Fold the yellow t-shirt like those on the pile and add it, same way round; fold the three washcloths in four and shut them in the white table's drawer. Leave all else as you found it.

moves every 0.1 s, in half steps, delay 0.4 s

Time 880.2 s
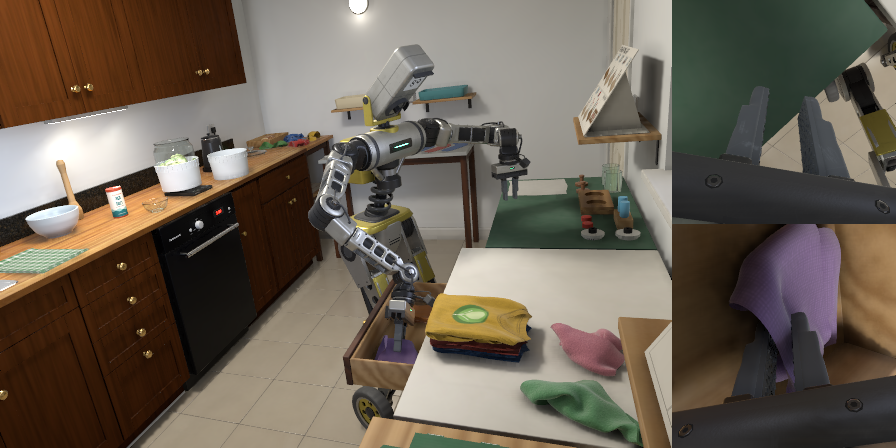C518 R512694548477575438474434430013e475604595 L632640684500600500401500488024e643595754

R500500503507500498500
R502500510511500497500
R503500517514500494500
R505502527518500492500
R508502532521500492500e491486497
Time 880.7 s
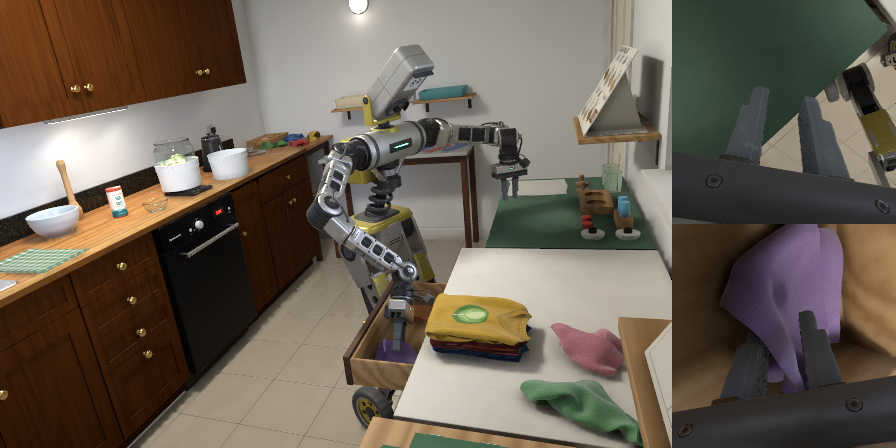C518 R512694548478576439474435428024e474603595 L632640684500600500401500488024e643595754

R508502535521500492500
R507502537521500492500
R507504539522500494500
R510504539524500492500
R509504534522500491500
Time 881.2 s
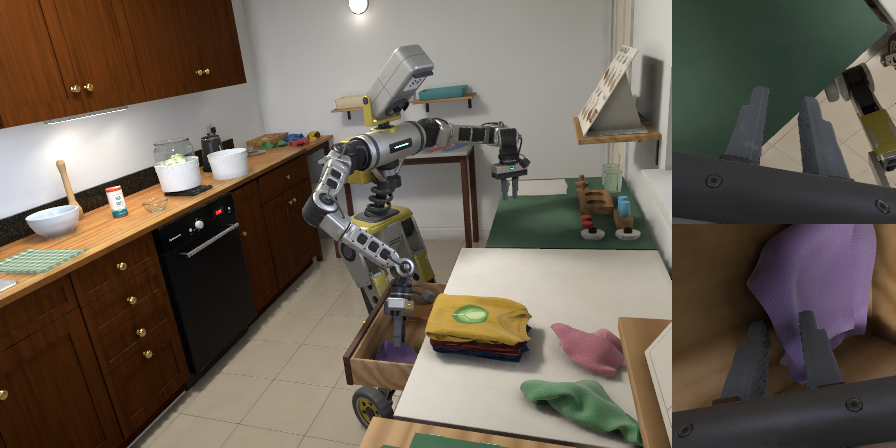C518 R514694554483586453470450419024e471600594 L632640684500600500401500488024e643595754

R508498527522500491500
R506482517524500492500
R506462508522500494500
R507446504520500494500
R507438501518500492514
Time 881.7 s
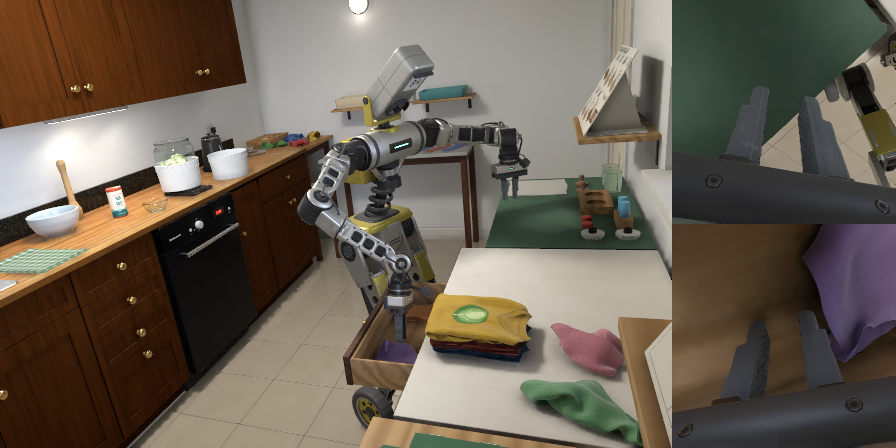C518 R516695564490595472467470410024e468598595 L632640684500600500401500488024e643595754

R505440491514500494500
R502446483510500498516
R499452472507500498500
R498452465507500498509
R495454459507502498500
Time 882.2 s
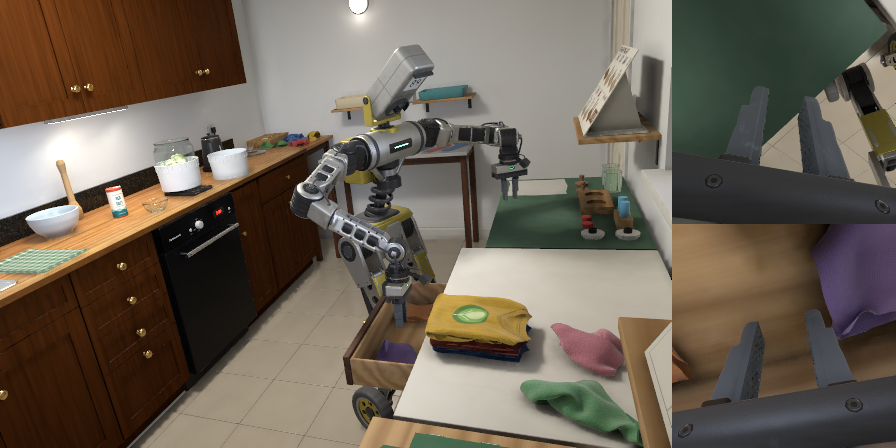C518 R518682566497599490466490407038e462593596 L632640684500600500401500488024e643595754

R495456456506500497509e508482494
R493458455504500498500
R493460455504500498500
R496476472
R498492490
